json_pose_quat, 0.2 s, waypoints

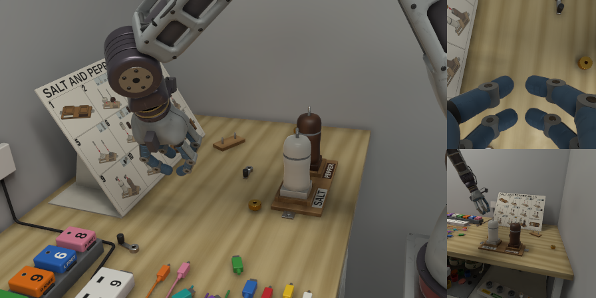R 803 -46 989, 6 -47 -88, -99 -13 1, 10, tips 19 -14 145, 18 12 144, -18 11 144, -18 -12 144. Base. Camera 435 616 1376, 34 -83 -44, -93 -36 -6
{"arm": {"position": [0.803, -0.046, 0.989], "rotation": [0.165, 0.731, -0.637, 0.183], "gripper": 0.010, "thumb": [0.019, -0.014, 0.145], "index": [0.018, 0.012, 0.144], "middle": [-0.018, 0.011, 0.144], "ring": [-0.018, -0.012, 0.144]}, "base": [0.000, 0.000, 0.000]}

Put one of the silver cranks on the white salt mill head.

{"arm": {"position": [0.833, -0.018, 0.971], "rotation": [0.155, 0.807, -0.517, 0.240], "gripper": 0.020, "thumb": [0.019, -0.018, 0.146], "index": [0.018, 0.018, 0.147], "middle": [-0.018, 0.018, 0.147], "ring": [-0.018, -0.018, 0.147]}}
